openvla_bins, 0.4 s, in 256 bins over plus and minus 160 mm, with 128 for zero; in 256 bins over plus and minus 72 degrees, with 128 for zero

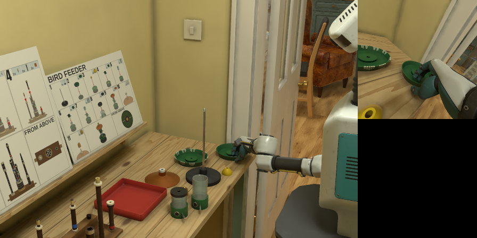R 237 155 1919, -33 68 65, -9 -71 70, 20, tips 15 29 124, 24 64 126, 6 65 125, -10 40 66, -21 39 60. Base. Camera 1623, 0 -93 -36

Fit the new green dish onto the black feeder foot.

128 129 128 128 128 128 28 128 133 128 128 123 128 128 124 128 128 128 128 128 128 128 128 128 128
